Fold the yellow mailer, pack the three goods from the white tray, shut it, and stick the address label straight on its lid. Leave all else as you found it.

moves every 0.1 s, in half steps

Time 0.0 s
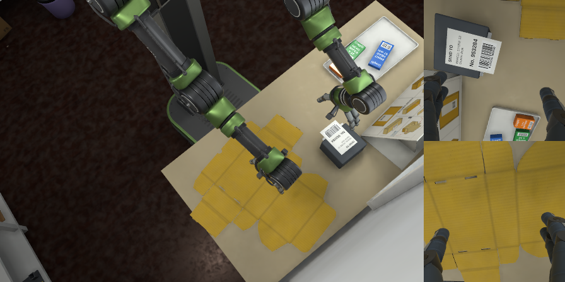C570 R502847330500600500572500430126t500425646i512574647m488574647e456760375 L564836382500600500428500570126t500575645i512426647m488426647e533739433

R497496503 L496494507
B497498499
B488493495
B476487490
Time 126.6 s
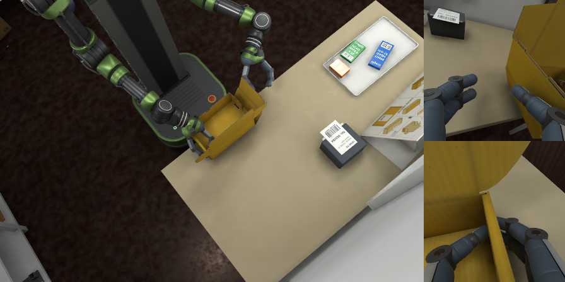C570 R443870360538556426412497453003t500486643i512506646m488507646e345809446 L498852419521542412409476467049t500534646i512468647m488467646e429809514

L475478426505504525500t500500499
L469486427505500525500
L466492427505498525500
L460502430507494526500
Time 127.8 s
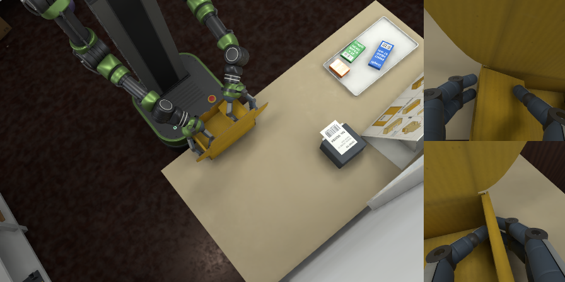C570 R443870360537556426412496453003t500486643i512505646m488507647e345809446 L483861392535570438422486439051t500535646i512468647m488467646e435809511

L505540489527494474500
L506546492515496484500
L507546493t500499500
L505532496
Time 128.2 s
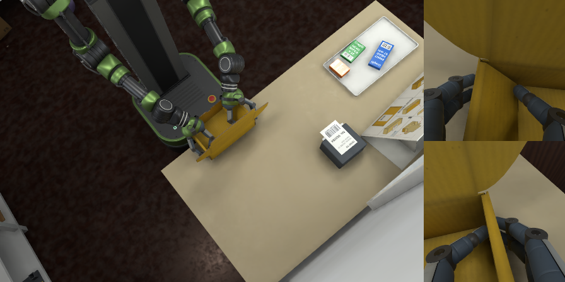C570 R443870360537556426412496453003t500486643i512505646m488507647e345809446 L484869391544572446422499437051t500536646i512468647m488467646e436809508

L501516498503500499500t500498499
L501506498
hold
Lt500498500
hold
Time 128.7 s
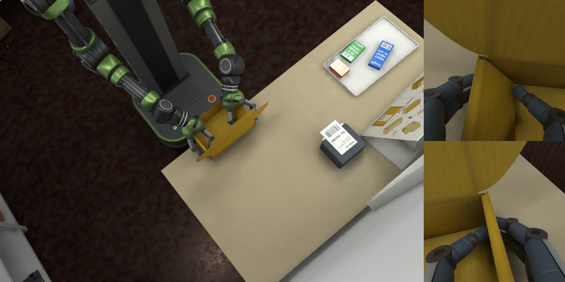C570 R443870360537556426412496453003t500486643i512505646m488507647e345809446 L484870391544572446422500437050t500534645i512468647m488467646e436809507

L500500500t500500501i500505500m500504500
Lt500501500m500505500
Li500505500
Li500505500m500505500
Li500501500m500501500
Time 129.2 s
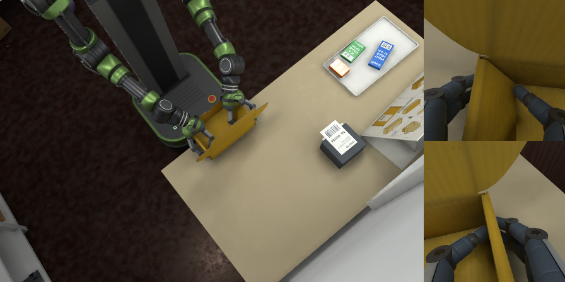C570 R443870361537556426412496453003t500486643i512505646m488507647e345809446 L484870391544572446422500437047t500536645i512472647m488471647e436809507

Lt500491499i500506499m500506499
Lt500482496i500512496m500512497
Lt500476493i500518494m500517495
Lt500481494i500518494m500517495
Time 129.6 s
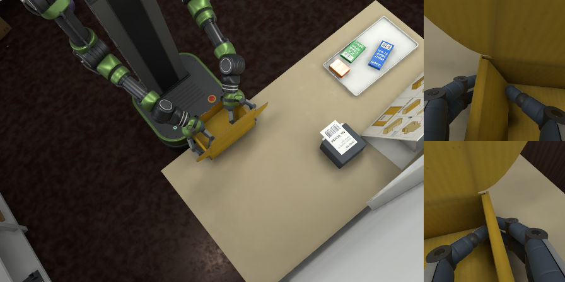C570 R443870361537556426412496453003t500486643i512505646m488507647e345809446 L485870392544572447423500437027t500520642i512476646m488475646e436809507

L498500499t500486496i500522493m500522493
L498500499i500522494m500521494
L498498499500502500500t500493499i500521494m500521494
L499498497
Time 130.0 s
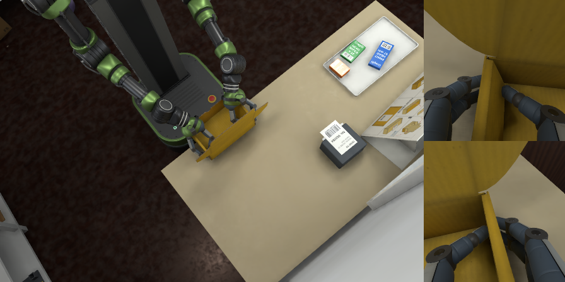C570 R443870361537556426412496453003t500486643i512505646m488507647e345809446 L486870392544572447423500437021t500517642i512480646m488479646e436809507

L499500497i500520493
L501500498i500519493
L501500498i500518493m500517493
L503500499
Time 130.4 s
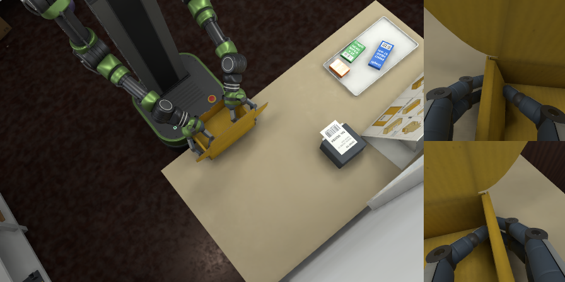C570 R443870360537556426412496453003t500486643i512505646m488507647e345809446 L486870392543572446422500437020t500519643i512482646m488481646e436809507

L503500499
L504500501
L506500502
L506500502500500500500t500487496i500519493m500517494
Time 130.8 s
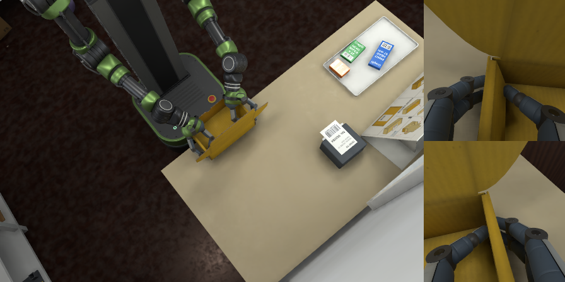C570 R443870360537556426412496453003t500486643i512505646m488507647e345809446 L486870393543572446422500438019t500520643i512484646m488483645e436809507

L508500503
L509500501
Lt500484495i500516493
hold
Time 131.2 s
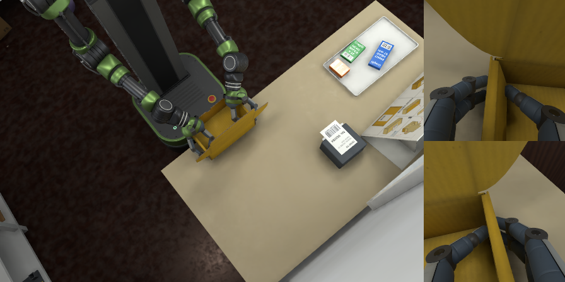C570 R443870360537556426412496453003t500486643i512505646m488507647e345809446 L487869393542572446422499438019t500521644i512485646m488485645e436809508

L507502500496500502500
L507502500493500507500
L506502502489498509500
L507500500488498511500
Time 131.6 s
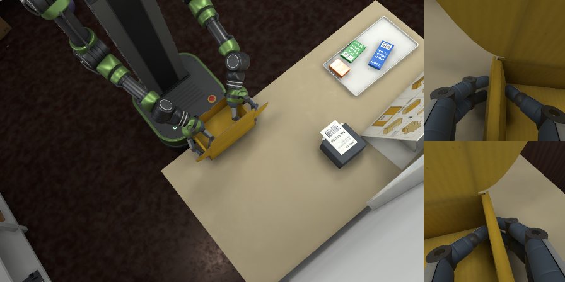C570 R443870360537556426412496453003t500486643i512505646m488507647e345809446 L487870393539572443421494438019t500521644i512486645m488485645e436809508

L506502502487498513500i500513494m500513494
L507502500487498513500
L506502499488498514500
L506500499490498512500
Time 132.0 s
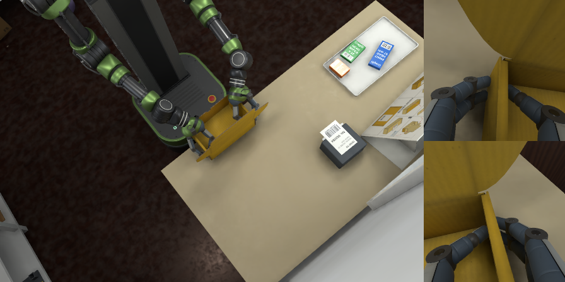C570 R443870361537556426412496453003t500486643i512505646m488507647e345809446 L487870393534570437423483439018t500522644i512488645m488486645e437809508

L506500499492498509500
L503500499t500482494i500511496m500514495
hold
Li500511496m500515495
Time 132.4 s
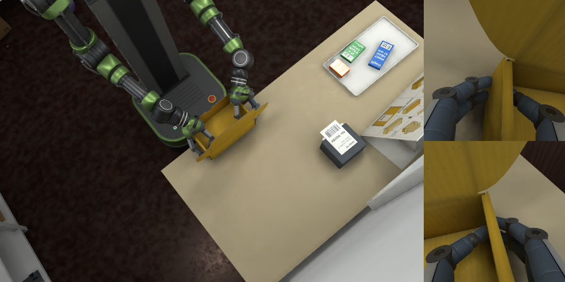C570 R443870361537556426412496453003t500486643i512505646m488507647e345809446 L488870394531569435424478439012t500517643i512490644m488487644e437809508

hold
Lt500485494i500512495m500516494
hold
hold
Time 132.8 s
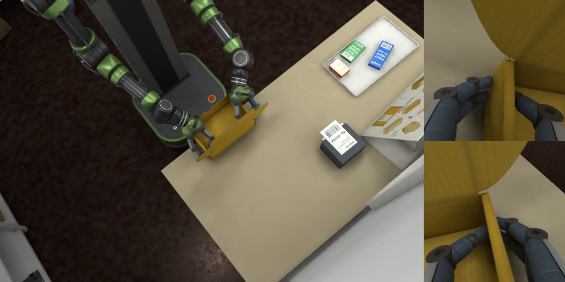C570 R443870361537556426412496453003t500486643i512505646m488507647e345809446 L488870394532569435424478439009t500516643i512491644m488488644e437809508

hold
L499500497
L499500497498500503500
L499500497494500506500
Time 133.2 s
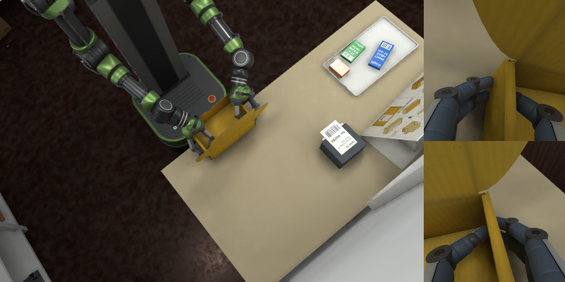C570 R443870360537556426412496453003t500486643i512505646m488507647e345809446 L488870394531569435424477439008t500515643i512491644m488488644e437809508

L499500497492500509500
L499500497492500509500
L499500497i500511495m500517493
hold
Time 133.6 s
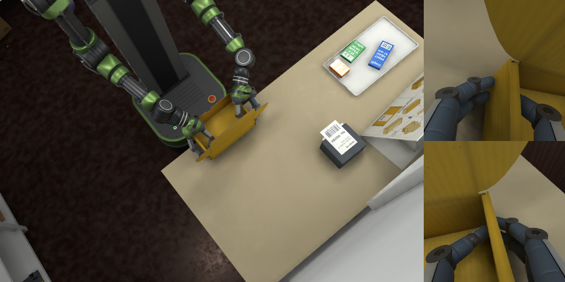C570 R443870360537556426412496453003t500486643i512505646m488507647e345809446 L488870394528568432425472440005t500513643i512493644m488488644e437809508

Li500510496
L498500496499500502500
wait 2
L498500496504500493500t500491497i500507497m500512496
L496500495509498482500t500493498i500506498m500511497
L496500495513498477500t500495498i500504498m500509497
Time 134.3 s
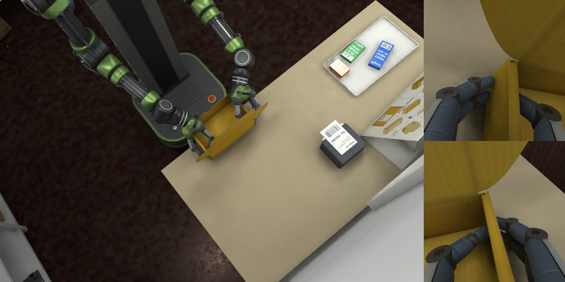C570 R443870360537556426412496453003t500486643i512505646m488507647e345809446 L488870394531568434424477439006t500513643i512493644m488489644e437809508

L496500495512496474500t500496499m500510497
L498500496512496474500t500497499i500504498m500509497
L498500496512496474500m500508497
L498502496513498477500t500496499i500506498m500508497
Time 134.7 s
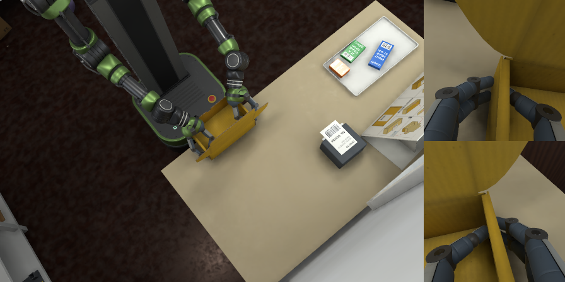C570 R443870360537556426412496453003t500486643i512505646m488507647e345809446 L488870394544567440423494436006t500514643i512492645m488490644e436809509

L498508496509498482500
L498514496504498486500m500507498
L498520496
L498528496499500494500t500496499m500506498
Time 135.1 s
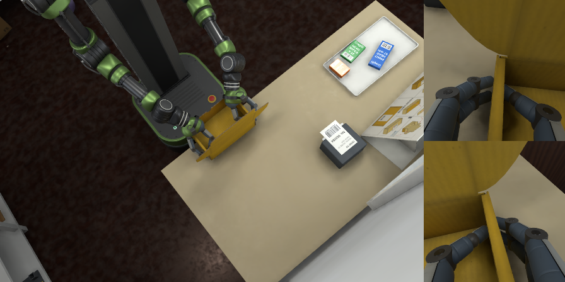C570 R443870361537556426412496453003t500486643i512505646m488507647e345809446 L488870394550566444423503436005t500514643i512492645m488492644e435809509

L498536496496500495500t500494498i500505498m500504499
hold
L497534498
hold
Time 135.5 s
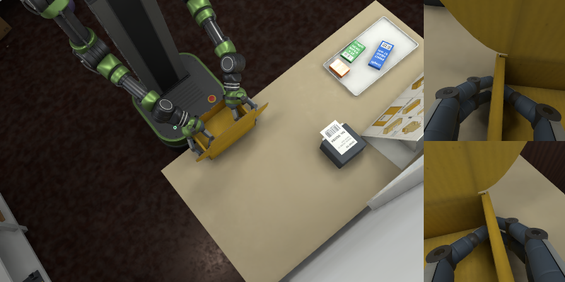C570 R443870361537556425411496454003t500486643i512505646m488507647e345809445 L488871394549567444423503436005t500513643i512491645m488491645e436809508

hold
L498524496
L498516496491500492500
hold
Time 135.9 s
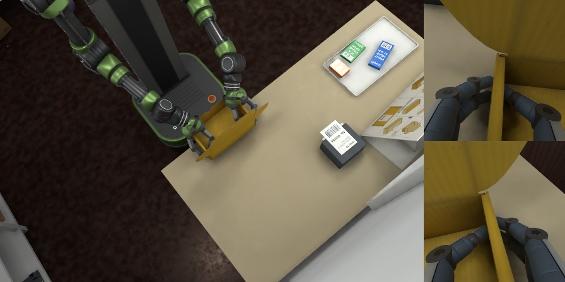C570 R443870361537556425411496454003t500486643i512505646m488507647e345809446 L488871394549567445423503436005t500514643i512491645m488491645e436809508

L498516496
hold
hold
R499510502498498496500 L502504494496500495500
R503500495493498493500 L508494488500500500500
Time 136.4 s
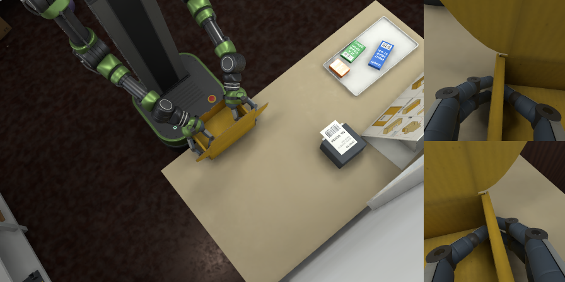C570 R443870361537556425411496454003t500486643i512505646m488507647e345809446 L488871394549567444423503436006t500514643i512491645m488491645e436809509

R517496478 L519492472
R531496460 L531492456
R541496448 L541498448
R544496448 L542500447t500497499i500503499m500502499
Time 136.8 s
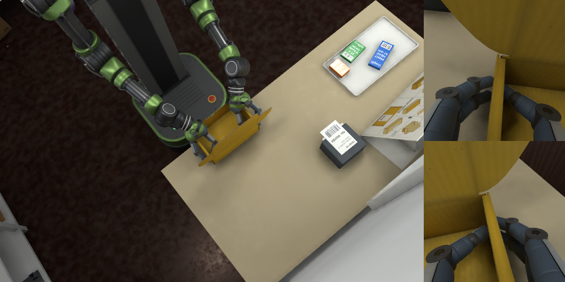C570 R447869355537554424411497454003t500486643i512506647m488507647e349810442 L493870387548567444423502436006t500514644i512492645m488491645e439809502

R535502458 L535506458
R523506472 L522510474t500496499i500504499m500503499
R512508489 L509508489t500496499i500503499m500502499
Lt500495498i500504499m500503499
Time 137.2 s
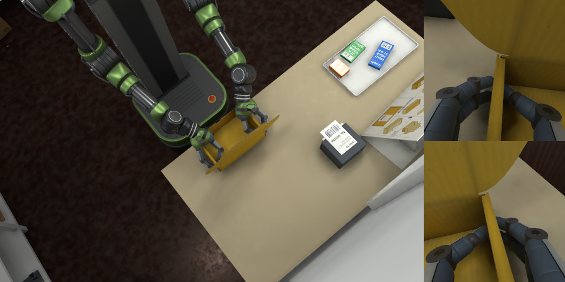C570 R452870348536554424411496455003t500486643i512506646m488507647e355809436 L498871381549567444423502436006t500514644i512492645m488491645e443808495

L501504498t500494498m500504499
Lt500493497i500505498
hold
Rt500512495i500487494m500487494 Lt500495499i500504499
Rt500504498i500496498m500495498 Lt500498500i500501500m500501500
Rt500499500i500501500m500501500 Lt500501500i500499500m500499500
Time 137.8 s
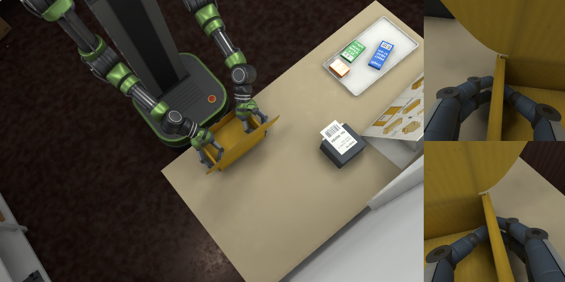C570 R452870348537555425411496454005t500485643i512506647m488508647e356809436 L498871381549568445423502436006t500515644i512491646m488491645e444807495

Rt500498500i500502500m500502500 Lt500502500i500498500m500498500
Rt500497501i500503500m500503500 Lt500503500i500496500m500496500
R500504500t500496500i500504499m500503499 Lt500504500i500495500m500495500
Rt500486502i500518499m500515499 Lt500514501i500484501m500484501
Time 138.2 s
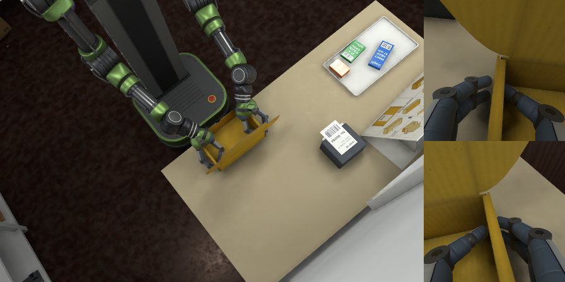C570 R452870348537555425411497454012t500482643i512510646m488511646e356809436 L498871381549567445424503436015t500518644i512487646m488487645e444807495

Rt500477502i500520500m500520500 Lt500521501i500478501m500478501
Rt500481502i500521500m500521500 Lt500516501i500480501m500480501
Rt500490500i500515500m500515500
Rt500499500
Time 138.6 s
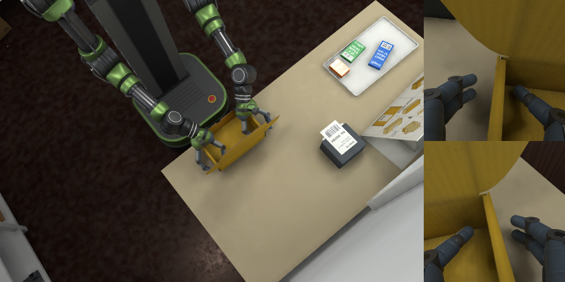C570 R452870348537554425411497454054t500462645i512533646m488533647e356809436 L498871381549567445424503436053t500536645i512467647m488466647e444807495

hold
hold
Li500499500
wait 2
R498482503 L495484504
